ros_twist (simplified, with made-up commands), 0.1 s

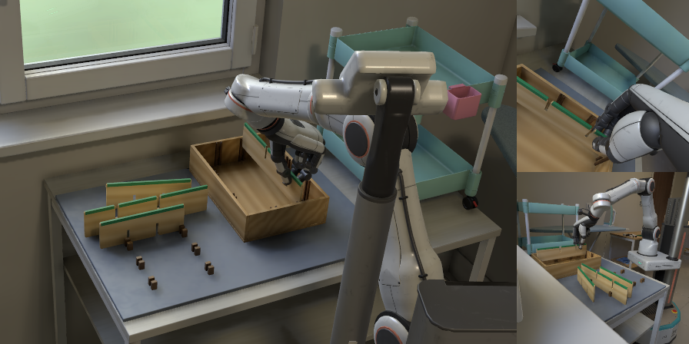R 652 142 862, 5 -4 -100, 40 -92 6, 0, tips 21 57 177, 33 78 178, 9 77 178, -14 61 80, -31 60 72. Base. Camera -988 450 1945, 83 -12 -54, -8 -99 9

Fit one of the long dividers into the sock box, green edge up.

twist: {linear: {x: 0.001, y: 0.001, z: -0.079}, angular: {x: 0.00, y: 0.00, z: 0.00}}
gripper: {position: 0.000}
thumb: {thumb_x: 0.000, thumb_y: 0.000, thumb_z: 0.000}
index: {index_x: 0.000, index_y: 0.000, index_z: 0.000}
middle: {middle_x: 0.000, middle_y: 0.000, middle_z: 0.000}
ring: {ring_x: 0.000, ring_y: 0.000, ring_z: 0.000}
little: {little_x: 0.000, little_y: 0.000, little_z: 0.000}
cmd_vel: {linear: {x: 0.000, y: 0.000}, angular: {z: 0.00}}
